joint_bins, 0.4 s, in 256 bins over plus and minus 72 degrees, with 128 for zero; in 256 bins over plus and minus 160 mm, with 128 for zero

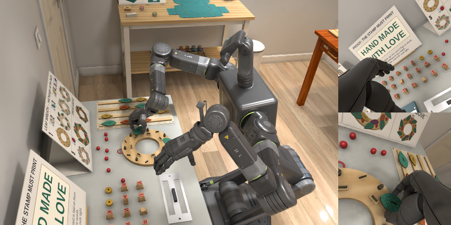R joints 111 23 -105 109 67 -96 122, 503 -91 849, -2 1 -100, 80 -60 -2, 21, tips 15 21 124, 15 71 126, 7 43 69, -10 41 62, -22 40 56. L joints 119 76 -62 109 89 -101 32, 425 384 1109, 2 0 -100, -100 0 -2, 96, tips 15 12 123, 21 -106 124, 4 -106 125, -13 -107 122, -28 -104 102. Torso joints 182. Base. Camera 597 1098 1898, -16 -77 -62, -98 17 3

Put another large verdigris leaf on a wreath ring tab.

128 128 128 128 128 128 128 57 128 123 129 128 133 129 128 128 128 128 128 128 128 128 128 128 128 128 128 128 128 128 255 128 128 128 128 128 128 128 128 128 128 128 128 128 128 128 128 128 128 128
